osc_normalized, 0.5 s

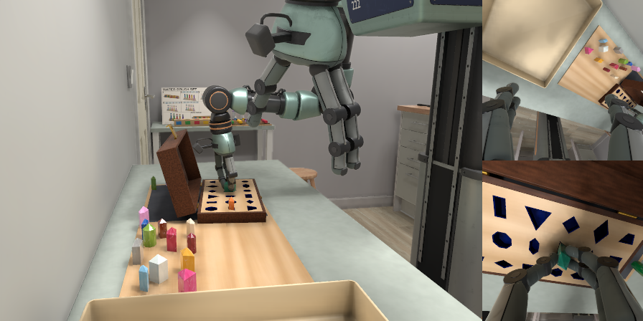R 358 -307 57, -14 -5 -99, 18 -98 3, 10, tips 0 -14 145, 12 13 147, -12 13 147. L 363 282 279, 0 -26 -97, 50 -84 22, 126, tips 0 75 145, 12 -74 147, -12 -74 147. Base. Camera 507 722 348, -17 -96 -21, -98 17 0

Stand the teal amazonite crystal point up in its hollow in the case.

[0.005, -0.004, 0.082, 0.000, 0.000, 0.000, 0.60, 0.000, -0.091, 0.016, 0.000, 0.087, 0.013, 0.000, 0.079, 0.014, 0.000, 0.000, 0.000, 0.000, 0.000, 0.000, -1.00, 0.000, 0.000, 0.000, 0.000, 0.000, 0.000, 0.000, 0.000, 0.000, 0.000, 0.000, 0.000]
